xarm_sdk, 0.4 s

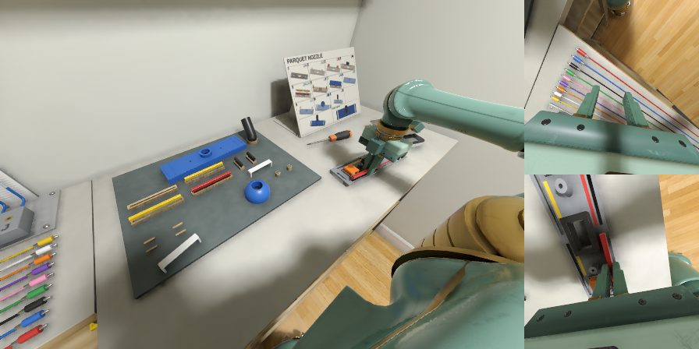R 335 -555 40, -1 0 -100, -99 16 1, 7. L 459 354 159, 0 0 -100, -39 92 0, 43. Base. Head -37 44. Camera 212 -49 405, 57 -43 -70, -60 -80 0
right.set_servo_cartesian([335.0, -554.7, 39.9, 179.6, -0.1, -99.0])
right.set_gripper_position(52)
left.set_servo_cartesian([458.7, 354.0, 158.9, -179.7, 0.2, -157.3])
left.set_gripper_position(333)
base.move(0.0, 0.0, 0.0)
head.move(-36.8, 44.2)

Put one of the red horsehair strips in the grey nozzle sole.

right.set_servo_cartesian([334.8, -555.0, 24.4, 179.6, -0.1, -99.0])
right.set_gripper_position(0)
left.set_servo_cartesian([458.8, 354.1, 158.8, -179.7, 0.2, -157.3])
base.move(0.0, 0.2, 0.0)
